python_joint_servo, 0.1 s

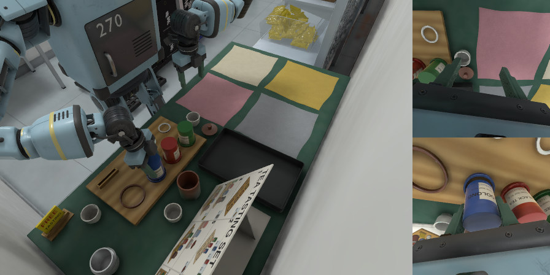R joints 55 57 -76 118 53 -69 33, 379 -240 71, 23 13 -96, -49 87 0, 53. L joints 71 28 -81 127 68 -100 85, 285 79 164, 1 1 -100, 18 98 1, 75. Torso joints 519. Base. Camera 777 -453 729, -40 48 -78, 80 60 -4
right.servo_j([0.965, 1.003, -1.322, 2.067, 0.916, -1.196, 0.573])
right.gripper.move(0.053)
left.servo_j([1.237, 0.493, -1.422, 2.208, 1.195, -1.750, 1.475])
left.gripper.move(0.075)
torso.move(0.519)
base.move(0.000, 0.000, 0.000)

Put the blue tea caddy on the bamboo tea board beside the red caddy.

right.servo_j([0.961, 1.001, -1.323, 2.062, 0.912, -1.192, 0.573])
right.gripper.move(0.048)
